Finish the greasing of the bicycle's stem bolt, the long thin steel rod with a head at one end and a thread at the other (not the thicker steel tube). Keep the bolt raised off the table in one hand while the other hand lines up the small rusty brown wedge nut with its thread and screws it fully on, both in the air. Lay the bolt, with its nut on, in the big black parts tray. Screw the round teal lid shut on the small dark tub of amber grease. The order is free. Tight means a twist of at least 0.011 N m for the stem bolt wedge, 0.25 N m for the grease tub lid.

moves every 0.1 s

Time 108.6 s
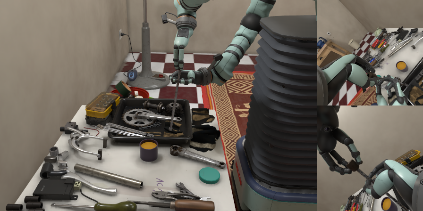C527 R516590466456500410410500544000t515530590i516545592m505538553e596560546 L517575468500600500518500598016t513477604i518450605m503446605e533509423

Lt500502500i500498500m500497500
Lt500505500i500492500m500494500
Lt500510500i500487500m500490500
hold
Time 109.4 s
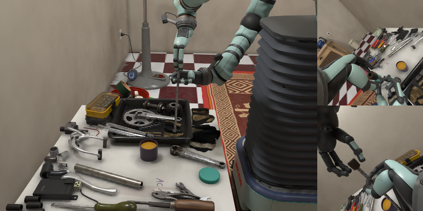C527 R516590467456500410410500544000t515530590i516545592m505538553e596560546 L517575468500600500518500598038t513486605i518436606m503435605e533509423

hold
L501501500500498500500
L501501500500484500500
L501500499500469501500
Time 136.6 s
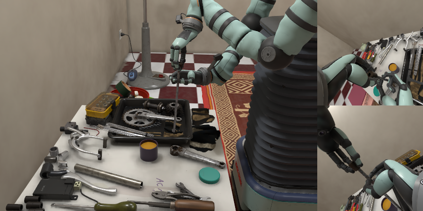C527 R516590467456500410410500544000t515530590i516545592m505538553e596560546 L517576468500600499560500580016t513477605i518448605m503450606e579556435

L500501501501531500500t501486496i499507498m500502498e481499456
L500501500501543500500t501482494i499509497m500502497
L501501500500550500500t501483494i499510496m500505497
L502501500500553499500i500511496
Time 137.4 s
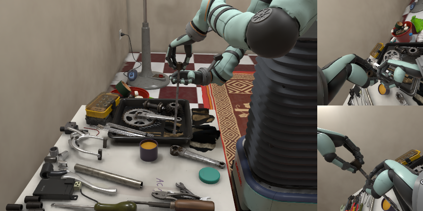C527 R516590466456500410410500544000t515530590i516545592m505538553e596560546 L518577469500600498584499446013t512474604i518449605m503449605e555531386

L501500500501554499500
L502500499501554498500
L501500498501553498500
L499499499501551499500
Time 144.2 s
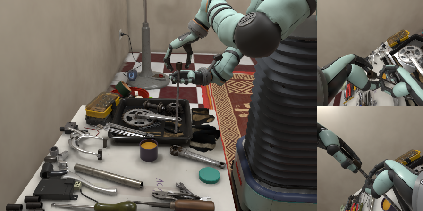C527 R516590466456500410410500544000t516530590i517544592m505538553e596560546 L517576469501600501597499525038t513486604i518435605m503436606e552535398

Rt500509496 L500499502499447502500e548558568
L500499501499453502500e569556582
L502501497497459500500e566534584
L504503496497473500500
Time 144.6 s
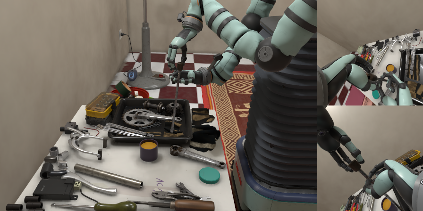C527 R516590467456500410410500544000t515530590i517544592m505538553e596560546 L517576469501600502560498580038t513486604i518435605m503436605e576556431

L504503498497489501500
hold
hold
Lt500499500i500501500m501502500
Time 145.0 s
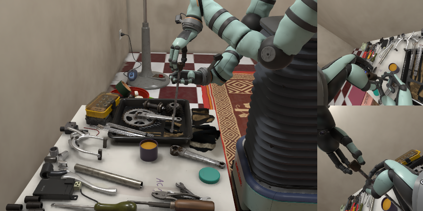C527 R516590466456500410410500544000t515530590i517544592m505538553e596560546 L517576468500600500556500583038t513486604i518435605m503436605e579556436

L501501500t500495500i500505500m501506500
hold
Lt500495500i500505500m500506500
Lt500496500i500505500m500506500
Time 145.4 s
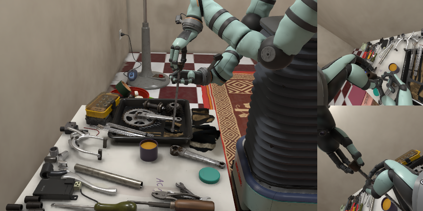C527 R516590467456500410410500544000t515530590i517544592m505538553e596560546 L517577468500600499556501583027t513481604i517441605m504442606e579556436

Lt500497500i500505500m500506500
Lt500496500i500505500m500506500
Lt500496500i500505500m500506500
Lt500496500i500505500m500506500
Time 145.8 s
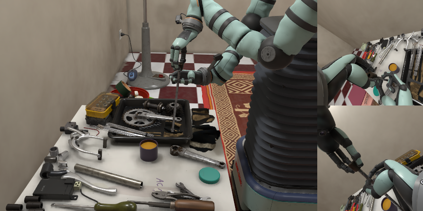C527 R516590467456500410410500544000t515530590i517544592m505538553e596560546 L517577468500600499556501583018t513478605i517447605m504449606e579556436

L501501500t500501500i500505500m500501499
Li500506500
Li500506500
Lt500496499i500501499m500502499
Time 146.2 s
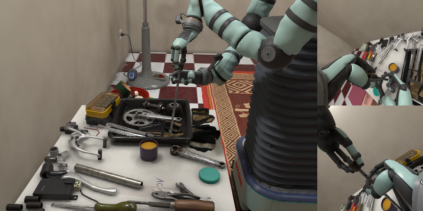C527 R516590467456500410410500544000t515530590i517544592m505538553e596560546 L517577468500600499556501583017t513480605i518452606m504449605e579556436

Lt501488498i500504498m500504499
Lt501482495i500507496m500506498
Lt501483495i499509496
Rt503509496 Lt500489497i499507497m500505498
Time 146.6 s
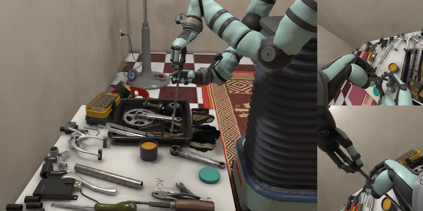C527 R516590467456500410410500544000t515530590i517544592m505538553e596560546 L517577468500600499556501583013t513476604i518451605m503450605e579556436

hold
L501501500
hold
hold
hold
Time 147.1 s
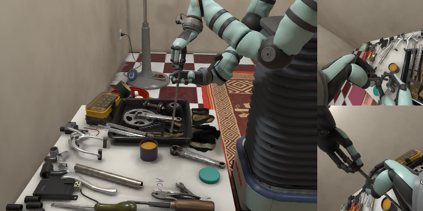C527 R516590467456500410410500544000t516530590i517544592m505538553e596560546 L517577468500600499556501583014t513477604i517451605m503450605e579556436

hold
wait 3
L500501499
L500501499500511500500e496501487
L500501500500527500500e490502466
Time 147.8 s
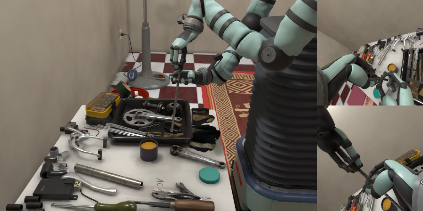C527 R516590467456500410410500544000t516530590i517544592m505538553e596560546 L517577468500600499566501575014t513477604i517451605m503450605e579556433

L500500500501540500500t501488497
L500500500501549499500t501486496i500509497m500506498
L501501500500553499500t501484495
L502502500500554499500i500510496m501506497e459453431
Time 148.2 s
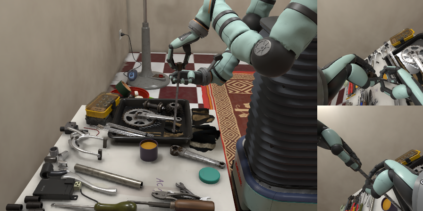C527 R516590466456500410410500544000t516530590i517544592m505538553e596560546 L517577469499600499599501511013t513476604i518451605m503451605e565549405

L502501500501554499500m501506497
L502500499501554498500
L502501499501554498500
L502501500501554498500
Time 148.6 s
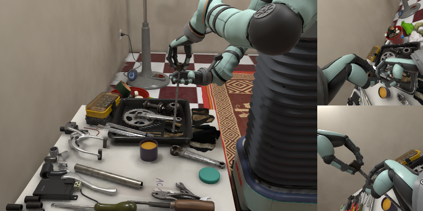C527 R516590466456500410410500544000t516530590i517544592m505538553e596560546 L518577469500600498576499435013t513476604i519452605m503450605e555529384

L502500500501554499500
L501500499501553499500
L500500498501553499500
L499500498501552499500
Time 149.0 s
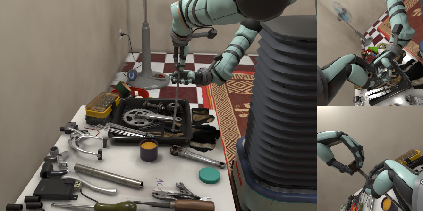C527 R516590466456500410410500544000t516530590i517544592m505538553e596560546 L518577468499600498505498400013t513476604i519452605m503450605e546513382

L499500499501553499500
L501500501501554498500
L502500501501554498500
L501500500500554499500
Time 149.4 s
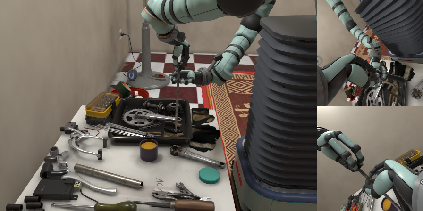C527 R516590466456500410410500544000t516530590i517544592m505538553e596560546 L518577468500600500431500427013t513476604i519452605m503450605e540513394

L501500500500554500500
L501500500500554500500
L501501500499554500500
L501501500499554500500
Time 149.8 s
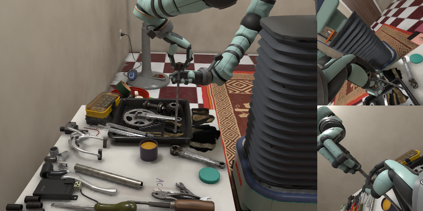C527 R516590467456500410410500544000t516529590i517544592m505538553e596560546 L518577468500600501400500501013t513476604i519452605m503450605e535512413

L500500500499554500500
L500500500499554500500e497492532
L500501500499554500500i498509497m501508497
L500500500499554500500
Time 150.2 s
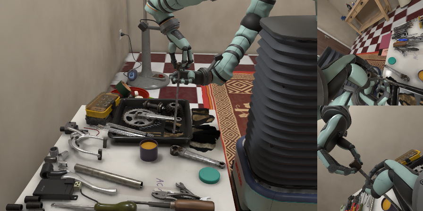C527 R516590467456500410410500544000t516529590i517544591m505538553e596560546 L518577468500600500432500573013t513476604i518452605m504450605e533510425

L500500500499553500500e500498507
L500501500500553500500e499497501
L500501501500549500500
L501500501500542501500e500502491
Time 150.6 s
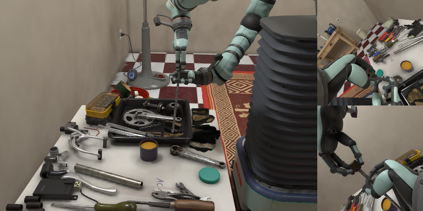C527 R516590467456500410410500544000t516529590i517544591m505538553e596560546 L517577468501600500501500600013t513476604i518451605m504450605e534510426

L501501500500527501500
L501501500499511500500
Lt501486496i499509497m500508496
Lt501490498i499506498m500507497
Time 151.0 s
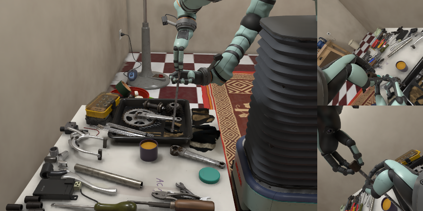C527 R516590467456500410410500544000t516529590i517544591m505538553e596560546 L517577468500600499518501598013t513476604i518451605m504450605e534511424

Lt501491498m500506497
Lt500495499i500503499m500503499
Lt500499500i501500500m500499500
Lt500500499i500499500m500498500
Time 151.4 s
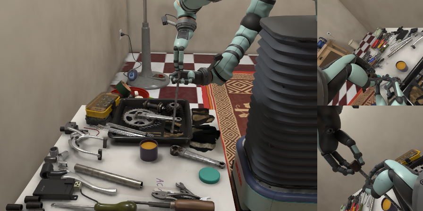C527 R516590466456500410410500544000t516529590i517544591m505538553e596560546 L517577468500600499518501598016t514478605i518451605m504450606e534511424

Lt500501500i500498500m500498500
Lt500502500i500497500m500497500
Lt500503500i500496500m501496500
Lt499509500i500487500m500489500
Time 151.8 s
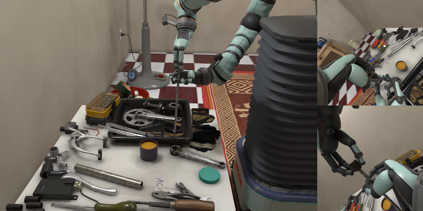C527 R516590466456500410410500544000t516529590i517544591m505538553e596560546 L517577468500600499518501598022t514480604i518447605m504446605e534511424

Li500488500m500489500
Lt499505500
Lt500501500
hold
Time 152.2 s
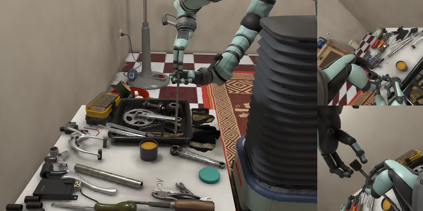C527 R516590466456500410410500544000t516529590i517544591m505538553e596560546 L517577468500600499518501598038t513487604i518436605m504436605e534511424

hold
hold
Lm499500500
L500500499500489500500
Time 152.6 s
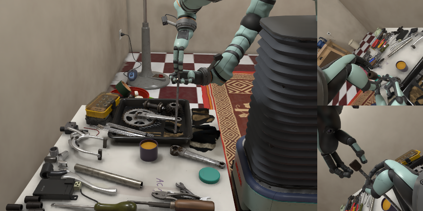C527 R516590466456500410410500544000t516529590i517544591m505538553e596560546 L518577468500600499515501599038t513486604i518436605m504436605e534511424

L501500499500473500500
L501500500500460501500
L501500500500452501500
L502500500500448500500
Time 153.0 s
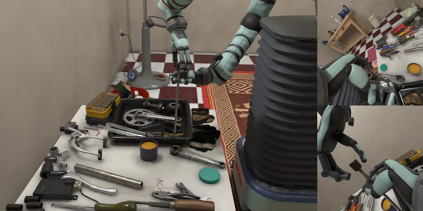C527 R516590467456500410410500544000t516529590i517544591m505538553e596560546 L518577468500600499453500588038t513486604i518436605m503436605e532506428

L502500499500447500500
L501500499501447500500
L501501500501447500500
L502501500500447500500
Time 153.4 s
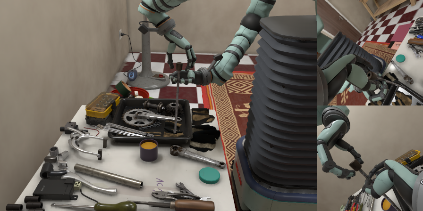C527 R516590467456500410410500544000t516529590i517544591m505538553e596560546 L518577468500600499404500526038t513486604i518436605m503436605e532506423

L502501500500448500500
L501500500501448500500e503500460
L501500500501447500500
L501501500501447501500
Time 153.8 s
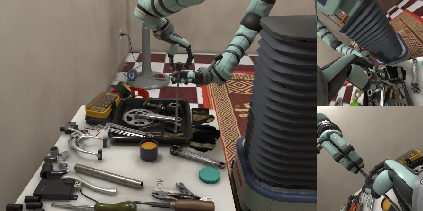C527 R516590466456500410410500544000t516529590i517544591m505538553e596560546 L518577469500600499414499448038t513486604i518436605m503436605e534506407

L501501500501447501500
L501500500501447500500e511492459
L501501500501447501500
L501501500500452501500
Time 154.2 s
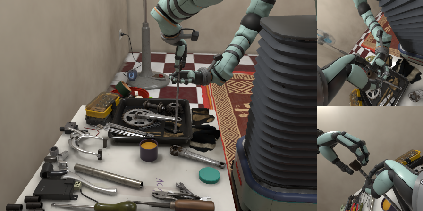C527 R516590466456500410410500544000t516529590i517544591m505538553e596560546 L518577468500600498478498402038t513486604i518436605m503436605e538503390

L501500500501460501500
L502500500501464501500
L504500501501464500500e510513486
L503500502501461500500e521542481
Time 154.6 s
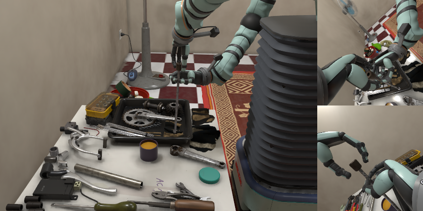C527 R516590466456500410410500544000t516529590i517544591m505538553e596560546 L519577469501600499534498406038t513486604i518436605m503436605e540500384

L499500500500456501500
L498500500500451502500
L499500500500447502500
L499500500500446502500
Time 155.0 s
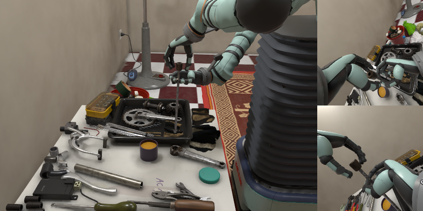C527 R516590466456500410410500544000t516529590i517544591m505538553e596560546 L518577469501600500589499455038t513486604i518436605m503436605e548519384

L500501500499446501500e507539533
L500501499499446501500
L501500499498447501500
L501500500498447501500
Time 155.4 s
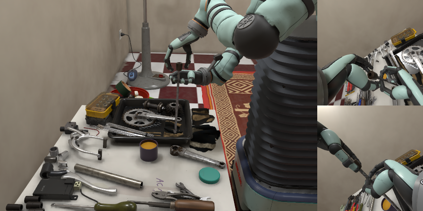C527 R516590466456500410410500544000t516529590i517544591m505538553e596560546 L517576468501600501594499535038t513486604i518436605m503436605e553537400

L500499502499449502500e558560574
L500500501498455501500e576554588
L504504496497465499500
L506505497497481500500
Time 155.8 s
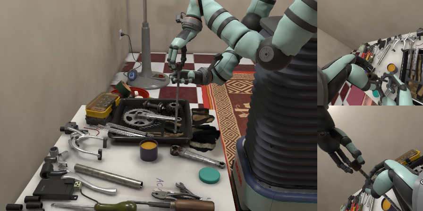C527 R516590467456500410410500544000t516529590i517544591m505538553e596560546 L517576468501600501558499582038t513486604i518436605m503436605e577556433

hold
L501501499499500500500
hold
hold
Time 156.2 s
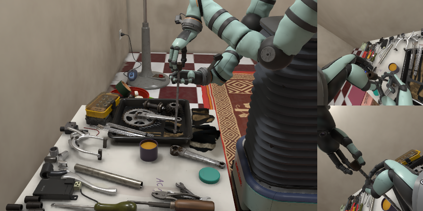C527 R516590466456500410410500544000t516529590i517544591m505538553e596560546 L517577468500600500556500583038t513486604i518436605m503436605e579556435

L502501500t500496500i500504500m500504500
L502502500t500495500i500505500m500505500
Lt500495500i500505500m500505500
L501501501t500495500i500506500m500506500
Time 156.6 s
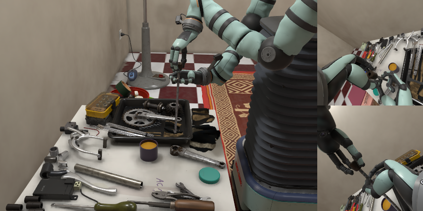C527 R516590467456500410410500544000t516529590i517544591m505538553e596560546 L517577468500600500556500583029t513482605i518441605m503441605e579556435

Lt500496500i500506500m500506500
Lt500496500i500506500m500506500
Lt500496500i500506500m500506500
Lt500495500i500506500m500506500
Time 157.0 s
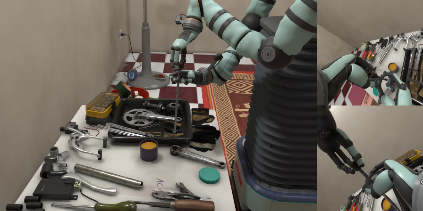C527 R516590467456500410410500544000t516529590i517544591m505538553e596560546 L517577468500600500556500583018t513478605i518447606m503448606e579556435

Lt500495500i500506500m500506500
Lt500501500i500501500m500506500
Rt501509495i501492495 Lt500495499i500504499m500502499
L500501499500502500500t501488497i499508497m501502498
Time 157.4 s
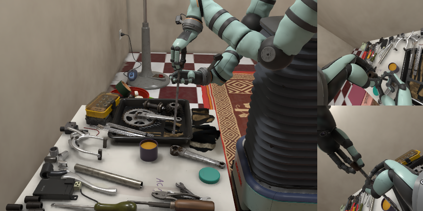C527 R516590467456500410410500544000t516529590i516544591m505538553e596560546 L517577468500600500557500582015t513478605i518449606m503452606e579556436

L500501499500515500500t501484496i499509497m501502498e494501480
L500500500500531500500e486500459
L500500501501543500500t500485496i499510497m500505498
L500501500501551500500t501484495i499512496m500506498
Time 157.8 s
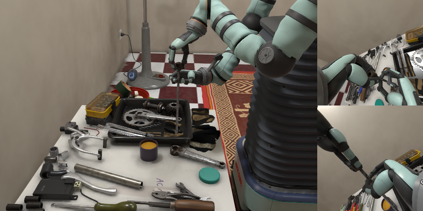C527 R516590467456500410410500544000t516530590i516544591m505538553e596560546 L517577469499600500590501544013t513476605i518449606m503451605e572555419

L501501499500554499500t501483494i499513495m500506497
L502500499500554499500t502482494
L502500500501554499500
L502500500501554498500e479453456
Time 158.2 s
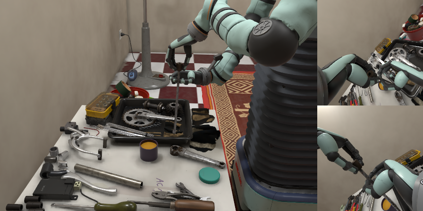C527 R516590466456500410410500544000t516530590i516544591m505538553e596560546 L518577469500600499594500465013t513476605i517450606m503451605e558537391

L502500500501554498500
L502500500501554498500
L502500499501554499500
L501500499501553499500
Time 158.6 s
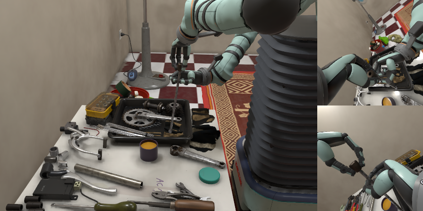C527 R516590466456500410410500544000t515529590i516544591m505538553e596560546 L518578469500600498538498407013t513476605i517450606m503451605e550519380

L500500499501551499500
L499499499501551499500
L500499500501552499500
L501499501501553499500
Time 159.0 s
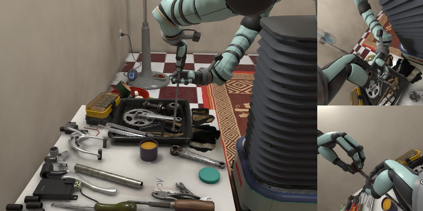C527 R516590466456500410410500544000t515529590i516544591m505538553e596560546 L518577468499600499462499408013t513476605i517450606m503451605e543512387

L502499500501554498500
L501499500500554499500
L501500501500554500500
L501500500500554500500
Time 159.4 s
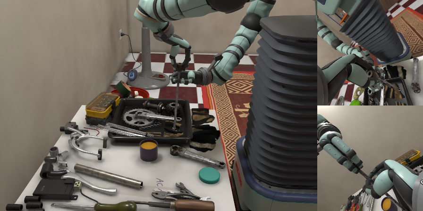C527 R516590467456500410410500544000t516529590i516544591m505538553e596560546 L518577468500600501406500465013t513476605i517450606m503451605e536513404

L501500500499554500500t500482494m501505498
L501500500499554500500
L501499500499554500500
L500500500499553500500e498491531
